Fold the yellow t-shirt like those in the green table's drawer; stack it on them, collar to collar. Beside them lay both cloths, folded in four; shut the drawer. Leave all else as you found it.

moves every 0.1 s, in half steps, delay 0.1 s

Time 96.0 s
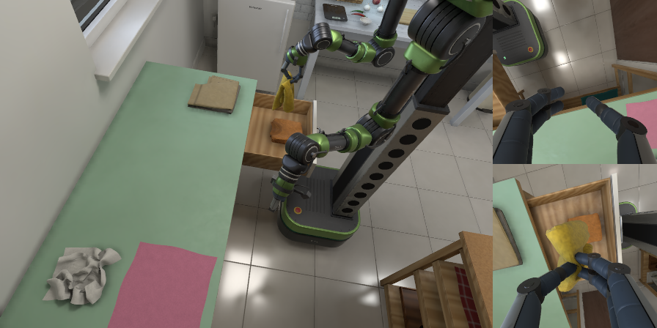C555 R570708512500600500596500473000t500495642i512508645m488507645e665680534 L547718362500600500450500413032t500525646i512476647m488476647e629682418

hold
hold
hold
hold
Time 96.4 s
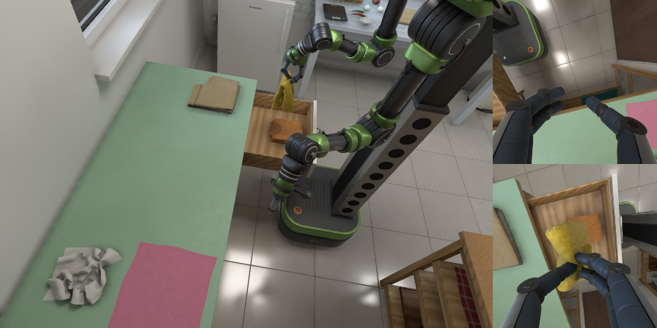C555 R570708512500600500596500473000t500495642i512508645m488507645e665680534 L547718362500600500450500413032t500525646i512476647m488476647e629682418

hold
hold
hold
hold
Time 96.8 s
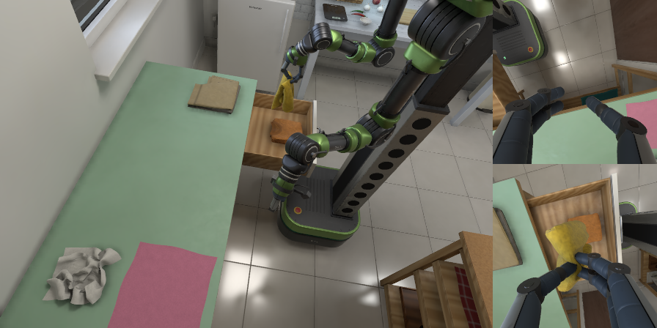C555 R570708512500600500596500473000t500495642i512508645m488507645e665680534 L547718362500600500450500413032t500525646i512476647m488476647e629682418

R502506501500500503500
R502514501501498508500
R502526501502496514500
R500534503504496518500
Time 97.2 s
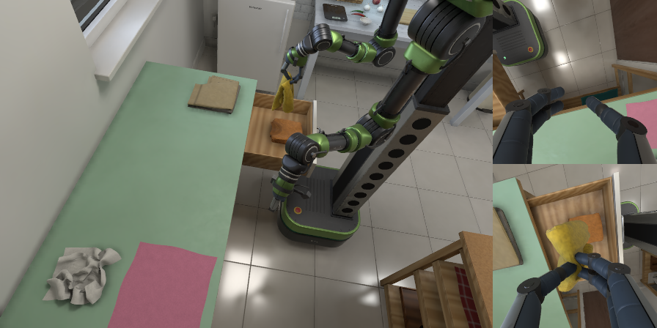C555 R570710512497600501596503474000t500495642i512508645m488507645e667679535 L547718362500600500450500413032t500525646i512476647m488476647e629682418

R500540503504496521500
R500542503505496524500
R500542503505494524500
R500542503505494524500
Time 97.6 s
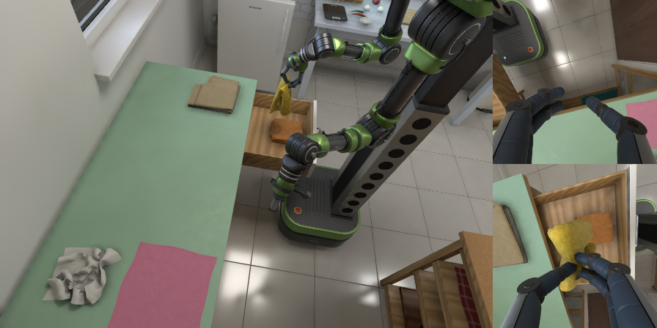C555 R569717513485599503596515476000t500495642i512508645m488507645e674677538 L547718362500600500450500413032t500525646i512476647m488476647e629682418

R500544503505494524500
R499544502505496524500
R498546503505496524500t500515492
R498544503505496524500
